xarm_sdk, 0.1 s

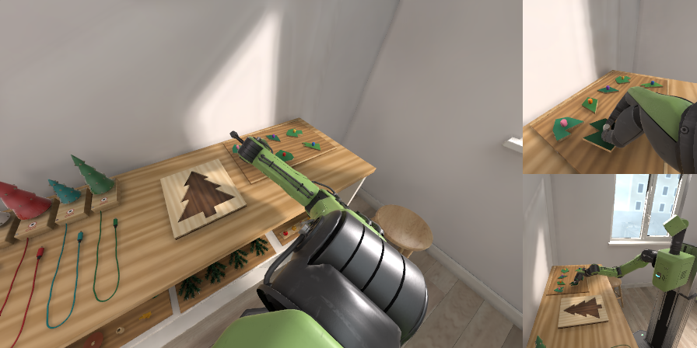R 535 -492 69, 56 -9 -82, -8 -100 5, 2, tips 15 35 124, 16 59 125, 6 44 63, -10 42 56. Base. Head -49 46. Camera 104 -60 561, 46 -52 -72, -75 -66 0
arm.set_servo_cartesian([535.1, -492.4, 69.0, 176.4, -34.7, -2.7])
arm.set_gripper_position(17)
arm.move_thumb(15.2, 34.7, 124.0)
arm.move_index(15.7, 59.2, 125.1)
arm.move_middle(6.4, 43.9, 63.2)
arm.move_ring(-10.1, 42.2, 56.1)
base.move(0.0, 0.0, 0.0)
head.move(-48.6, 45.8)

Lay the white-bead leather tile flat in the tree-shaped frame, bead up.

arm.set_servo_cartesian([529.7, -490.5, 80.0, 170.8, -38.8, 6.0])
arm.set_gripper_position(4)
arm.move_thumb(16.9, 48.2, 119.8)
arm.move_index(17.6, 47.4, 120.9)
arm.move_middle(6.4, 44.9, 62.4)
arm.move_ring(-10.1, 42.7, 55.6)
base.move(-0.1, 0.0, 0.0)
